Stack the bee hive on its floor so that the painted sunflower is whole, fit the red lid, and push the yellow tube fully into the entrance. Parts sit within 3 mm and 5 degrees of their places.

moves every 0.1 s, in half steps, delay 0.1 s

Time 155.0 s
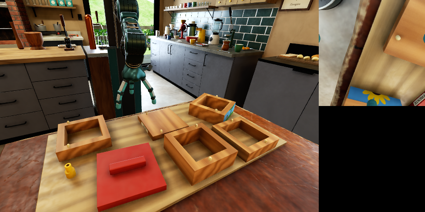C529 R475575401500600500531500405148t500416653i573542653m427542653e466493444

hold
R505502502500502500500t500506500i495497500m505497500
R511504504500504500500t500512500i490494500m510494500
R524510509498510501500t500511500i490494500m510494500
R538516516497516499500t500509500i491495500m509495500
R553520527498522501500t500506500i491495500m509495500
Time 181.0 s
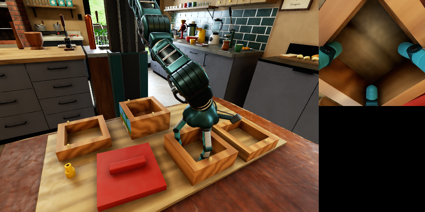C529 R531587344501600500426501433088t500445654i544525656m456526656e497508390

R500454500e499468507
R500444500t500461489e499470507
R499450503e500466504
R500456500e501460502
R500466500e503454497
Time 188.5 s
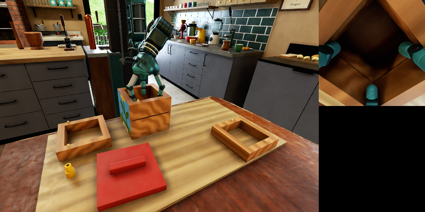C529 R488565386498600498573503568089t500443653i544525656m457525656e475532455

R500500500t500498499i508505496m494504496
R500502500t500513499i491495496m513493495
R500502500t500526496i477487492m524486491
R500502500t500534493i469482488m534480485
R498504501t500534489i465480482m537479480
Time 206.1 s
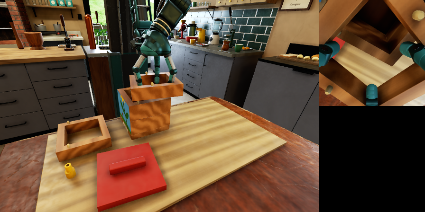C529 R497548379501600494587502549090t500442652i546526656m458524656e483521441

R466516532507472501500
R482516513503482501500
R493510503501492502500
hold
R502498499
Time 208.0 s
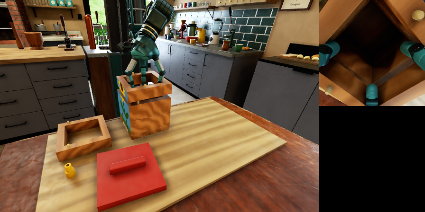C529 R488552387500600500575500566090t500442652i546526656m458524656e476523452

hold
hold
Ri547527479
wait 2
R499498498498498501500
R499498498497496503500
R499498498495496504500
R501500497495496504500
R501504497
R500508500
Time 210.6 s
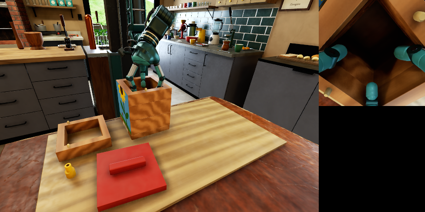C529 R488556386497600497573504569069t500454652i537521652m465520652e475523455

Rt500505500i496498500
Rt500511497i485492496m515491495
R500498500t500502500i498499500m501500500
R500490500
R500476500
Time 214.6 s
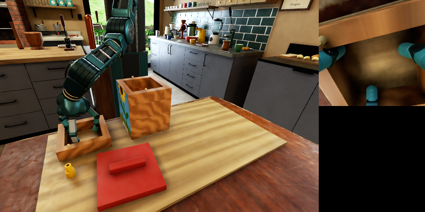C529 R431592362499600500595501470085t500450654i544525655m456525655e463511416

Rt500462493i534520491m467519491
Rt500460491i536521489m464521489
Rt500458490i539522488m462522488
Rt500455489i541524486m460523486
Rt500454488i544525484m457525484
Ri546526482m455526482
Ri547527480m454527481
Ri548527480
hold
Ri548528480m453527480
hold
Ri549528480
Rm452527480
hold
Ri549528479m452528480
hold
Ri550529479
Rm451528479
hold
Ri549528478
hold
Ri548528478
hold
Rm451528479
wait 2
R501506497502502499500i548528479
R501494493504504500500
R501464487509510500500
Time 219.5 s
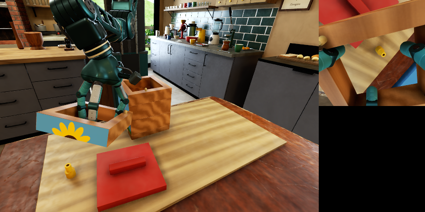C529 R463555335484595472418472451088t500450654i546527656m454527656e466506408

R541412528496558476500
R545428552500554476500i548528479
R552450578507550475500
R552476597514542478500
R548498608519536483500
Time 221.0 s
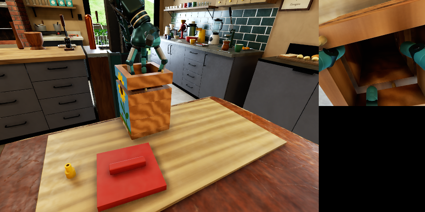C529 R489542386500600500405500531088t500449654i546527656m454527656e473522446

R498498501
hold
hold
hold
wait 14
R500500500498500501500
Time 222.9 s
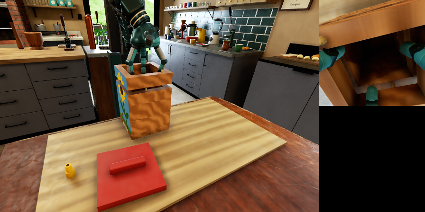C529 R489542386500600501405500531088t500449654i546527656m454527656e473522446

R502502499497500499500
R503506501
R501508502i549528479
R500508500
R500508500t500462492i542524483m458524483
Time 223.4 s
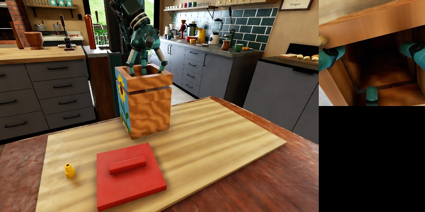C529 R489544386501600499405501531088t500449654i546527656m454527656e473523447

R500508500t500457489i545526480m454527480
R500506500t500462491i541523483m458524483
R501504502
R501504502t500466493i537521486m463521486
R500504500t500466494i536521487
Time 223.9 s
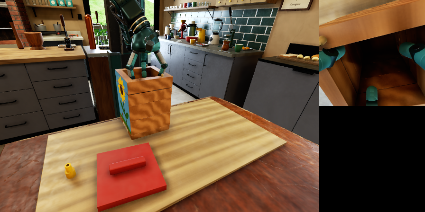C529 R489546386501600499405501531086t500450653i544526655m455526655e473523449

R500502500t500484499i518511495m480512494
R500502500t500496500i505503498m494503498
R500504500t500508499i491495498m508496498
R500506500t500522495i476486493m523487493
Rt500534490i463478485m537479485
Rt500535487i462478480m539478480
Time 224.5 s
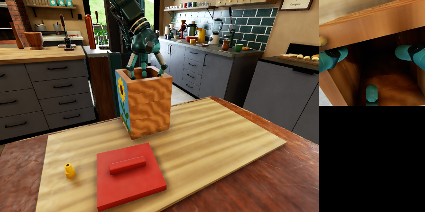C529 R489547386501600500405501530066t500458651i535520651m464521652e473523449

R500500500t500492504i511506505m491505505
hold
hold
hold
hold
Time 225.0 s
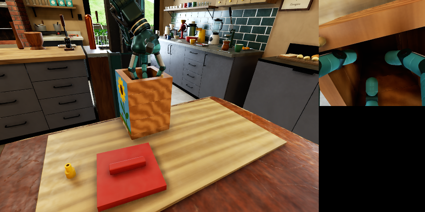C529 R489547386501600499405501531051t500465652i529516652m472516652e473523449

hold
hold
R500488500
R500472500497502499500t500501500i499500500m501499500
R500446500495506498500m501500500
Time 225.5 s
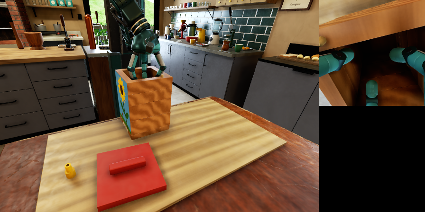C529 R489547386501600499405501531057t500463652i532519652m468518653e473523449

R499426494492516497500
R492424462496538495500
R484438429500560496500
R480466400504568494500
R479494383505566496500
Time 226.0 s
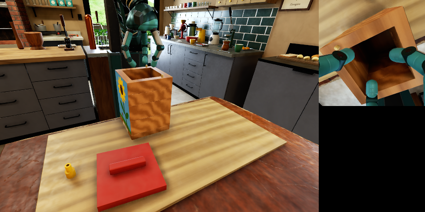C529 R487529378503600495417505556056t500464652i531518652m469518653e472520437

R479522383504558498500
R484544389504548500500
R487572405503536503500
R489594422504526505500
R491608436504516505500
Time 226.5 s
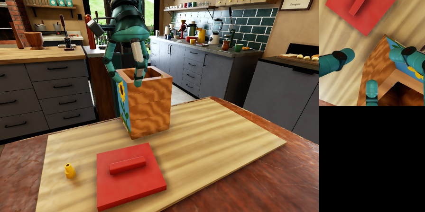C529 R482537348503600499455502589056t500464652i531518652m469518653e473514421

R492612442502512504500
R493612449499508503500
R493608455496504502500
R495594463496502502500
R496578476496502502500
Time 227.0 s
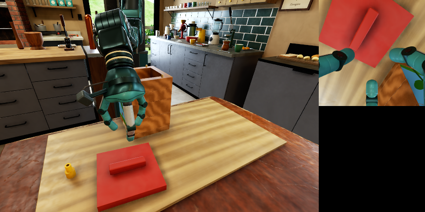C529 R480566332501600502465498594056t500464652i531518652m469518653e473511414

R498554486
R498532495
R500516500
R501506502498500501500
hold
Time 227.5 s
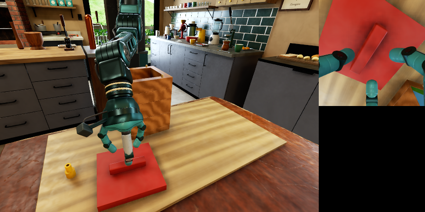C529 R479578328500600501466499594056t500464652i531518652m469518653e473507409

R500500500
R500502500
R500508500
R500518500
R499534498
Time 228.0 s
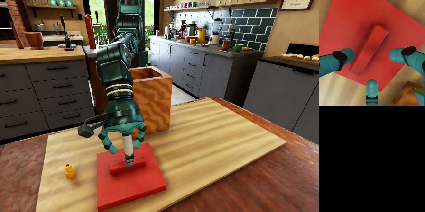C529 R480580328500600500466500594056t500464652i531518652m469518653e473508410

R499546498t500503500i498499500m503498500
R500540500t500508500i493496500m508496500
R500524500t500512500i490494500m511494500
R500512500t500511500i490494500
Rt500505500i496498500
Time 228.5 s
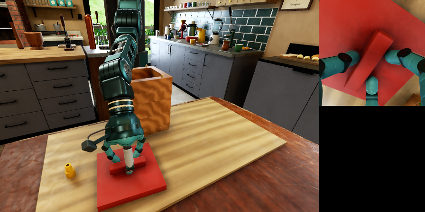C529 R479589328500600500466500594039t500473653i525514652m477514653e473504405

Rt500501500i499499500m501499500
Rt500506497i493496497m508495496
Rt500516493i482489490m519489489
Rt500523488i473484483m528484482
R500498500t500523488i478487486m524486485
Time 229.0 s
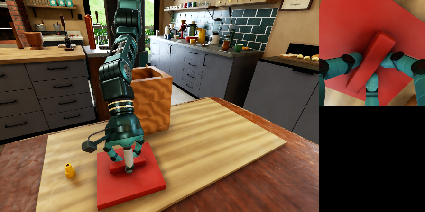C529 R479589328500600500466500594024t500476652i516509650m485509650e473504405

Rt500525487i483490489m518489488
Rt500525488i488492493m514491491
Ri489492493m513491491
Rt500526487i489491492m513490491
Ri490491492m512489491
Ri490490493m512489491
R500490500i491490493m511488491
R499478498501498497500i491489493m511488491
R497456499i492489493m510487492
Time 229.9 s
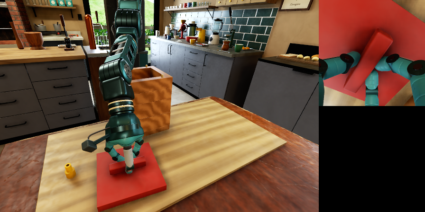C529 R479588328500600500466500594018t500474653i511506648m489506648e473505406

R494434501i492488493m510487492
R488408503501498502500t500527486i492488493m509486491
R484390507i493488493m509486492
R480380509i493488494m509486492
R476378511500498500500i494487494m508486492
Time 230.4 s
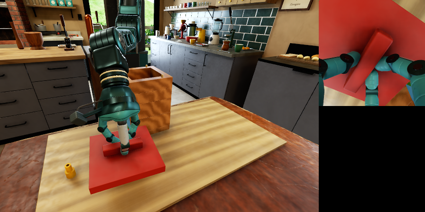C529 R477569329500600500464500593018t500474652i511506648m489506648e472509411

R470374507497494499500i494487494m508486492
R465376505497492497500i495487494m507485493
R449384507497488499500i495487495m507485493
R431396513498484501500t500528485i496487494m506485493
R409422523502482499500i496487495m506485493
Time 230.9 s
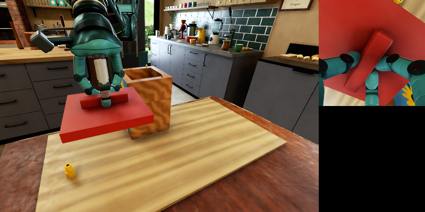C529 R468536331501600498459502591018t500474652i511506648m489506648e467506408

R392450533504480500500i497486495m505485493
R381468537503478501500i497486495m505484493
R383480537503478501500i498486496m504484494
R396484531503480501500i498486496m504484494
R417486524500484500500i499486496m504484494
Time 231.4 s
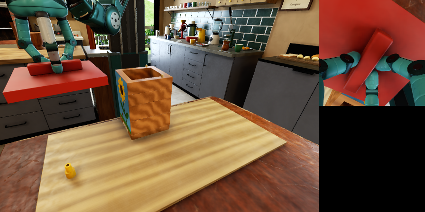C529 R439523339500600500442500582018t500474652i511507648m489506648e450501406

R444490516500488500500i499485495m504484494
R467494510500494500500i499485495m504484494
R485496506t500528484i499485495m504484494
Ri499485495m504484494
Ri499485496m504485494
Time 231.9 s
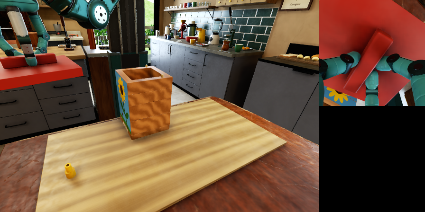C529 R425521344501600500435500576018t500474652i512507648m489506648e442497406

Ri499485496m504485494
Ri499486496m504484494
Ri499486496m504484494 B500500504
Ri499486496m504485494 B500500511
Ri499486496m504485494 B500500519
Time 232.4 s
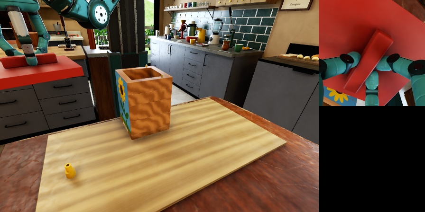C529 R426521343500600500435500576018t500474652i512507648m489506648e442498406

Ri499486496m503485494 B500500527
R504496500500498500500i499486496m503485494 B500500534
Ri499486497m503485495 B500500541
Ri499486496m504485495 B500500547
Ri499486496m504485495 B500500553
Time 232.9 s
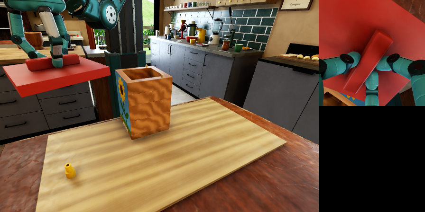C529 R443521339501600500425500566019t500474652i512507648m489507648e450497404

Ri499485496m504484495 B500500559
R503498501i499485496m504484495 B500500564
Ri499485496m504484495 B500500568
Ri499485496m504484494 B500500572
Ri499485496m504484494 B500500576
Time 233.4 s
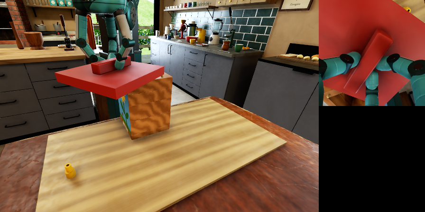C529 R477521338500600500412500547019t500474652i512507648m489507649e467497403

Ri499485496m504484494 B500500579
Ri499485496m504484494 B500500581
Ri499485496m504484494 B500500582
Ri499485496m504484494 B500500583
Ri499485496m504484494 B500500583
